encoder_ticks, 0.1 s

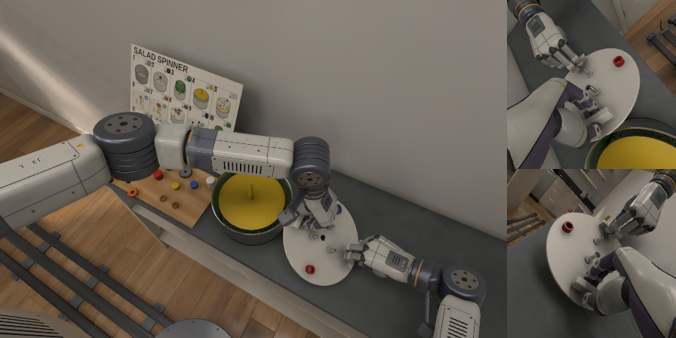R joints 28 41 -24 56 115 -86 -109, 526 -304 50, 13 49 -86, -2 87 49, 8, tips 15 35 124, 23 58 125, 7 57 125, -10 41 57, -21 40 52. L joints 74 -9 -87 59 75 -74 -23, 525 -151 137, 7 42 -90, -1 91 42, 8, tips 16 -34 123, 23 -57 125, 7 -57 125, -10 -41 57, -22 -42 51. Torso joints 811. Base. Camera 241 -194 753, 47 29 -83, 49 -87 -2
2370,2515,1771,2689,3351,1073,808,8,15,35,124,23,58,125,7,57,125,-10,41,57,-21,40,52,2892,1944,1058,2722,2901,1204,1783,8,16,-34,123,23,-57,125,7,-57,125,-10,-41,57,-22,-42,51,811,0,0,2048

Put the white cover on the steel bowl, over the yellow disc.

2372,2571,1745,2807,3340,1117,904,0,17,56,116,21,47,121,6,46,120,-10,42,56,-21,40,52,2893,2000,1095,2791,2920,1216,1784,0,18,-51,117,21,-46,121,6,-47,120,-10,-41,57,-21,-42,51,811,0,0,2048
